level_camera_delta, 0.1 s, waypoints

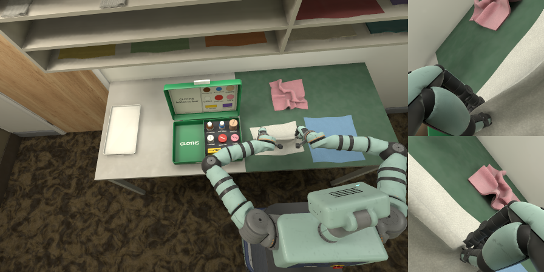R 441 1145 477, 0 100 3, -9 -3 100, 0, tips 12 31 104, 19 41 105, 3 45 104. L 243 1146 472, 0 100 3, -2 3 -100, 0, tips 13 -30 103, 18 -40 105, 3 -42 103. Base. Camera 1209, -7 92 39, 100 7 0

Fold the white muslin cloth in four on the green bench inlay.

R501464509497500500500t503526489i496480489m501493497 L499464508499500500500t503477490i497519489m500502499 B500499500
